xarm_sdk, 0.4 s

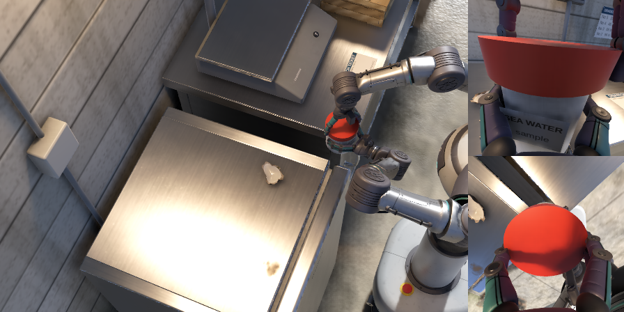R 379 6 170, 0 0 -100, -65 -76 0, 78, tips 0 -45 97, 8 44 97, -8 44 97. L 385 3 126, 97 -24 0, -24 -97 0, 64, tips 0 37 96, 8 -39 97, -8 -39 97. Camera 183 857 1646, 25 -40 -88, -91 -40 -8
right.set_servo_cartesian([378.7, 5.9, 170.4, 179.8, 0.0, -40.8])
right.set_gripper_position(800)
right.move_thumb(0.0, -45.2, 96.9)
right.move_index(7.6, 44.2, 97.3)
right.move_middle(-7.6, 44.5, 97.5)
left.set_servo_cartesian([385.3, 2.7, 125.9, -41.3, -89.7, -152.4])
left.set_gripper_position(658)
left.move_thumb(0.0, 37.2, 96.5)
left.move_index(7.6, -38.5, 97.0)
left.move_middle(-7.6, -38.5, 97.0)

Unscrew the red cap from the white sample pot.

right.set_servo_cartesian([379.3, 5.3, 170.1, 179.8, 0.1, -29.5])
right.set_gripper_position(650)
right.move_thumb(0.0, -2.4, 94.8)
right.move_index(7.6, 6.3, 95.4)
right.move_middle(-7.6, 6.8, 95.5)
left.set_servo_cartesian([385.9, 2.6, 125.6, -34.3, -89.7, -159.5])
left.set_gripper_position(483)
left.move_thumb(0.0, -1.7, 87.0)
left.move_index(7.6, -3.0, 92.1)
left.move_middle(-7.6, -3.1, 92.2)
